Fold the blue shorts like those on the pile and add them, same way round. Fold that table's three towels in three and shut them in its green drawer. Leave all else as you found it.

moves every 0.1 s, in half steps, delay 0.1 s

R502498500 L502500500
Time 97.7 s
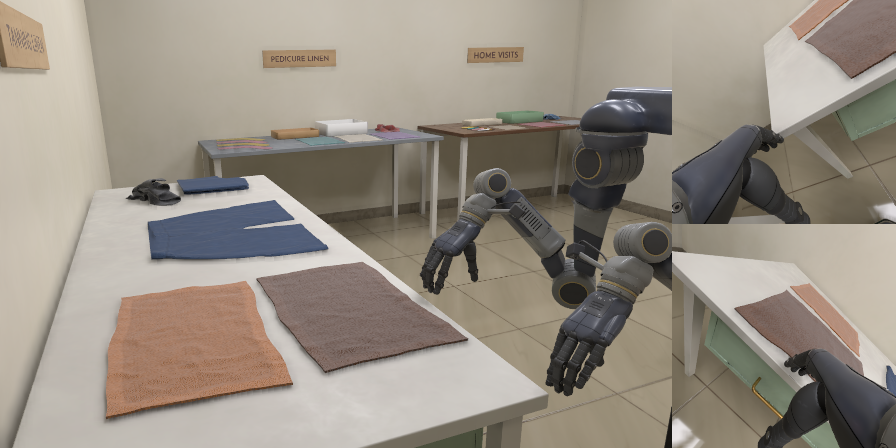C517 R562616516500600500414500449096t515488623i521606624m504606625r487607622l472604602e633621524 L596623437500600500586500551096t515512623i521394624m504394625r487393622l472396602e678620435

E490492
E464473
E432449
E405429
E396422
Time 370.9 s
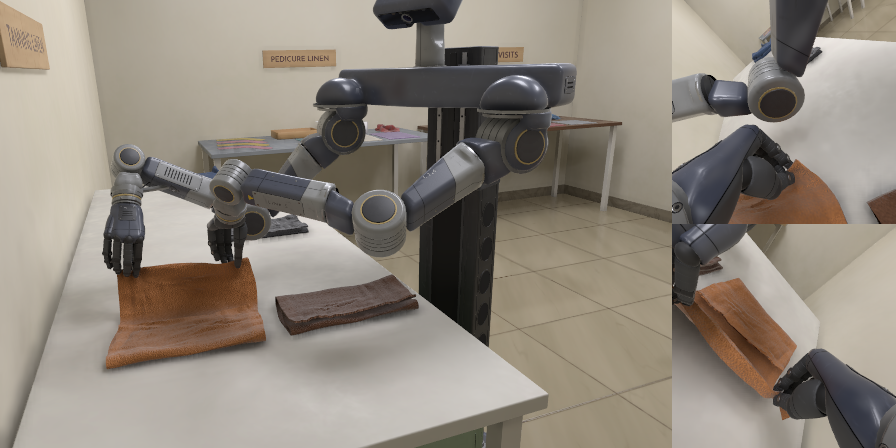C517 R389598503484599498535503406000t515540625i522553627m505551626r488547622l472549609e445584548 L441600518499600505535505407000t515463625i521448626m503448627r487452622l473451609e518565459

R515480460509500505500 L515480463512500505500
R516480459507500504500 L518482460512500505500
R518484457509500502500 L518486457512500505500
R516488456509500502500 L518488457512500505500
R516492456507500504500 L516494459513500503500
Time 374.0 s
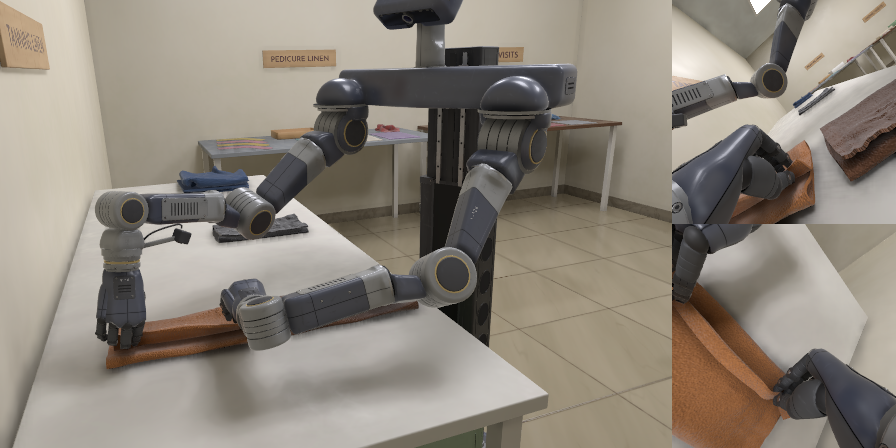C517 R402615459470588536532545417000t515540625i522554627m504553625r487551622l471553610e450574521 L454615476479579557528561426001t516462624i523446626m503445627r487447623l471446610e541585449

Rt500480500i499518499m500520500r500522501l501518500 Lt499518500i499482500m501483498r500482500l501478499
Rt500477500i499519498m500518500r500515499l502511499 Lt499521501i498482499m501484499r502492498l502487499
Rt499488500i500509499m500509500r501507499l502507499 Lt500511500i500491499m500492499r501496498
Rt500497500i500502500m500502500 Lt500503500i500498500m500498500
Lt500499500
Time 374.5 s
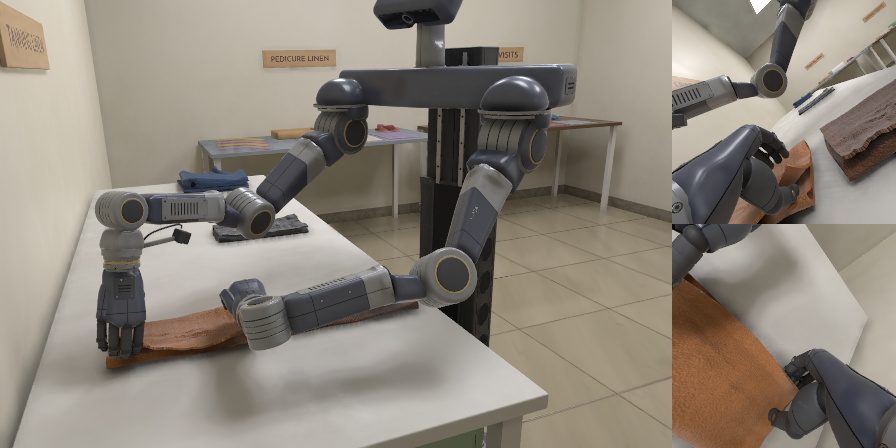C517 R402615459470588536532545417039t515520624i521574625m504573625r488572622l472574610e450574521 L455615476479579557528561426039t515480624i521426625m504427625r487429621l473426610e541585449

Rt500502500
Lt500499500i500501500
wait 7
R505492494 L505492494
R509486484497500500500 L509486484497500500500
R514482470494500500500 L513482472493500499500
R518480463493500499500 L517482464491500498500
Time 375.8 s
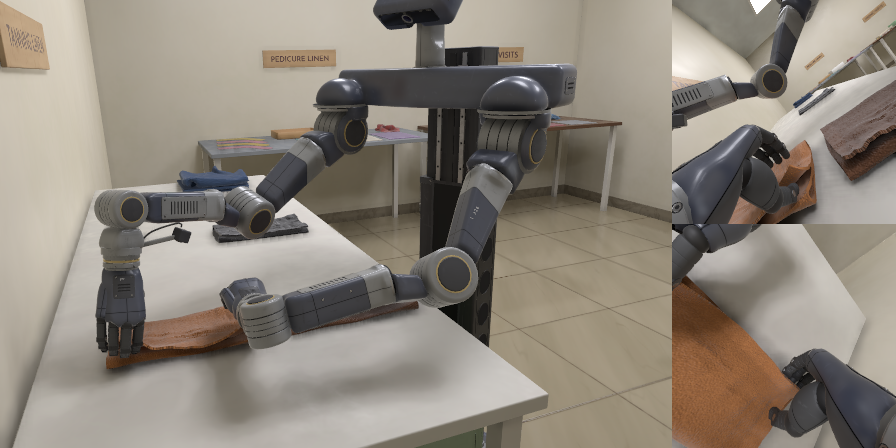C517 R403613456470589535532544416036t515521624i521573626m504572625r488572622l472575609e450572519 L455613473479580556528560425036t515479624i521428626m504427625r487428621l473426610e542584447

R518478460491502498500 L518480460491498495500e509482474
R517480464490504497500 L519480461491496495500
R516476474485506496500 L518476466490488494500
R515472482480512496500 L520474470490480494500
R519470487477514496500 L525470474490476494500
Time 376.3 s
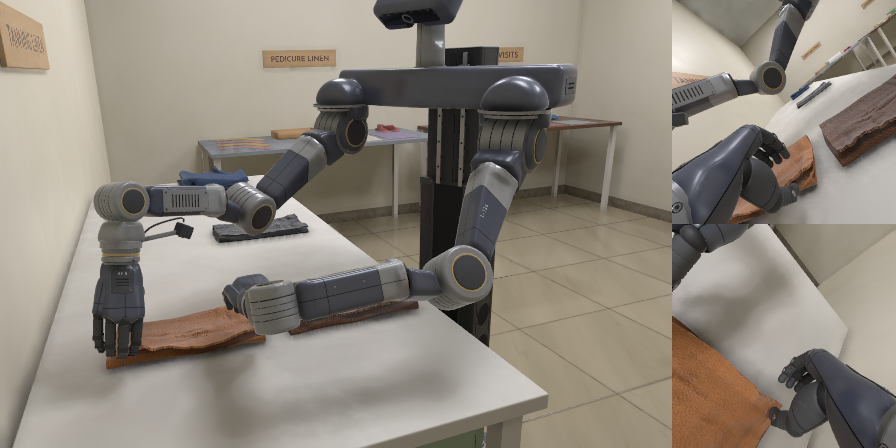C517 R407607446474593527529534411036t515521624i521573626m504572625r488572622l472575609e451571516 L460608463479586547536551422036t515479624i521428626m504427625r487428621l473426610e550583441

R522468490478514495500 L525468477490476494500
R525466492478514495500 L526466478490476494500
R528464495478514495500 L530462480490476494500
R530462502478514495500 L531460485490476494500
R529460506478514495500 L530460486490476494500
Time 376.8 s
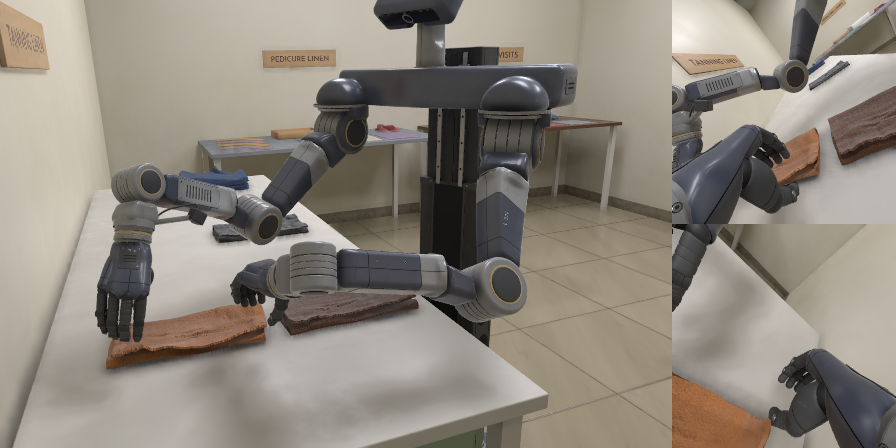C517 R414598443481598509517513402036t515521624i521573626m504572625r488572622l472575609e455580520 L467599456475591533556541428036t515479624i521428626m504427625r487428621l473426610e562587439

R525466508483512496500 L523466491492480494500
R518474507488508495500 L518474497494486495500e517494489
R509486505494504498500 L511486499
hold
hold
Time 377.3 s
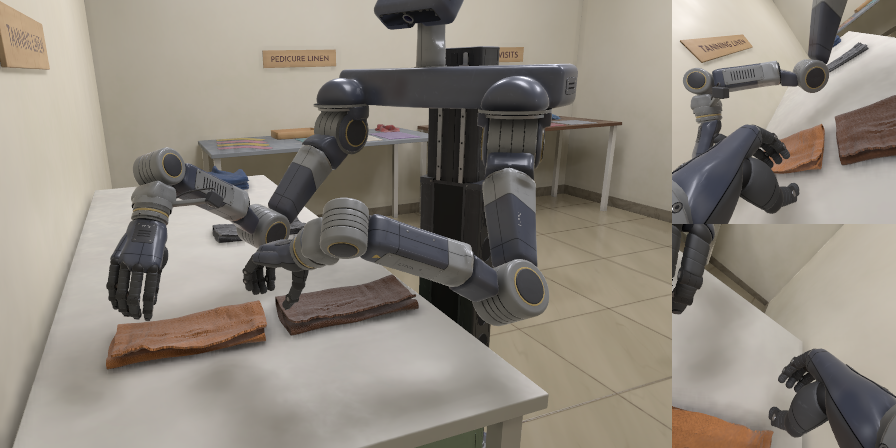C517 R419592444484599499510500400036t515521624i521573626m504572625r488572622l472575609e457583522 L471592453475594524567534434036t515479624i521428626m504427625r487428621l473426610e566587437

hold
hold
L500498503
hold
L499498502
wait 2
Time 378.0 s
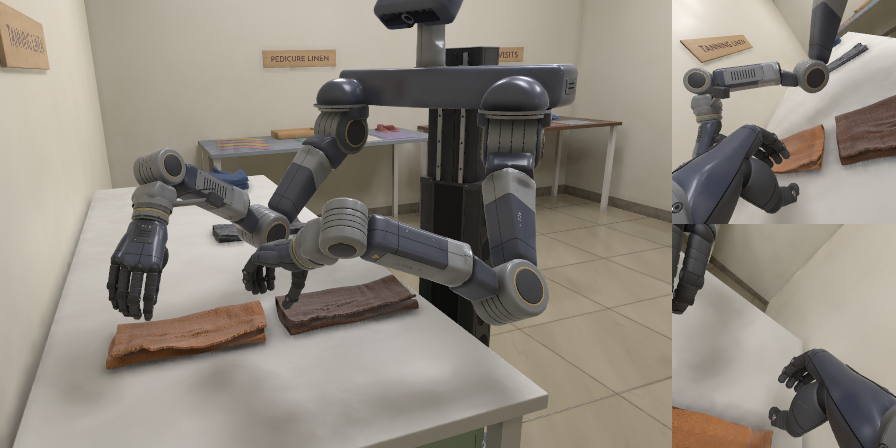C517 R419592444484599499510500400036t515521624i521573626m504572625r488572622l472575609e457583522 L471592453475594524567534434036t515479624i521428626m504427625r487428621l473426610e566587437

hold
B497499501
B489495505
B476489511
B464484517
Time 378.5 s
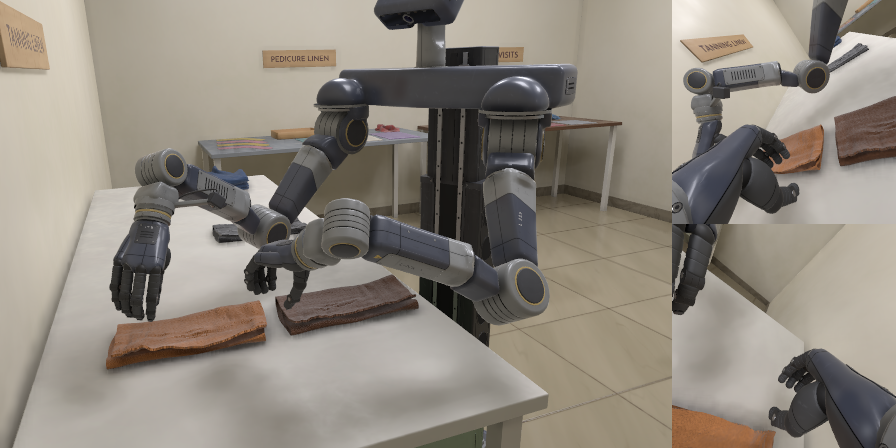C517 R420593445484599499511501401036t515521624i521573626m504572625r488572622l472575609e458583524 L473593455475594524568535435036t515479624i521428626m504427625r487428621l473426610e567587439

B455480522
B449477525
B445475526
B445474526
B447475526
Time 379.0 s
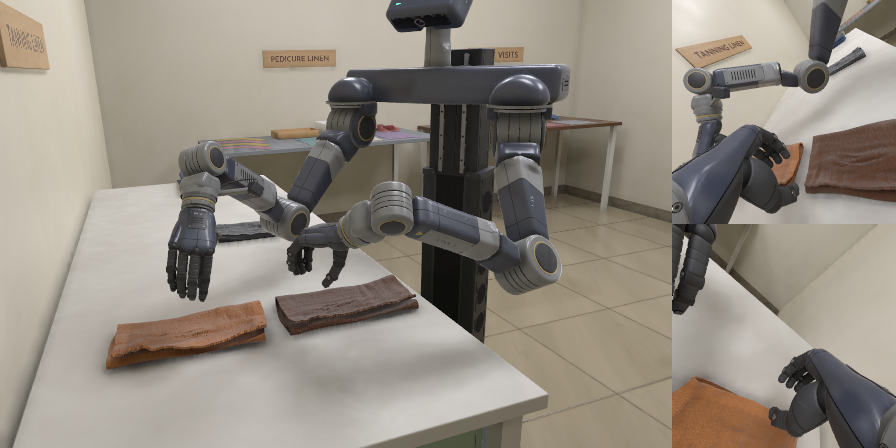C517 R439592465484599497521501402036t515521624i521573626m504572625r488572622l472575609e469583547 L490592480473594521574534442036t515479624i521428626m504427625r487428621l473426610e586587474

R499500501 B452478523
B460482519
B470487515
B482492510
L502502496 B492497505
